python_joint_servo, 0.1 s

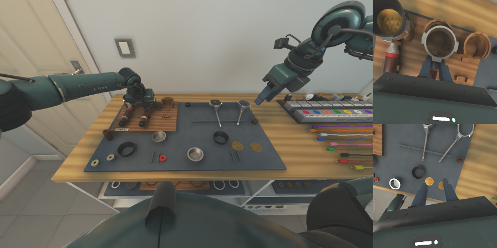R joints 140 71 -123 116 -77 82 24, 424 -318 227, 28 9 -96, 30 -95 0, 39. L joints 96 21 -108 67 -95 57 45, 658 115 71, 42 -7 -90, -11 -99 3, 20. Torso joints 385. Base. Camera 111 -12 456, 71 -10 -70, -14 -99 0
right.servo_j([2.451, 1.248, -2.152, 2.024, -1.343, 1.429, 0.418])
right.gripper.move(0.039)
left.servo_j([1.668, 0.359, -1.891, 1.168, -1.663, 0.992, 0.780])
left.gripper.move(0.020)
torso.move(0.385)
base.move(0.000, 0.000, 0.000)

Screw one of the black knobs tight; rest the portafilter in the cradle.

right.servo_j([2.451, 1.249, -2.152, 2.024, -1.344, 1.429, 0.418])
left.servo_j([1.666, 0.354, -1.888, 1.155, -1.659, 0.994, 0.772])
left.gripper.move(0.000)
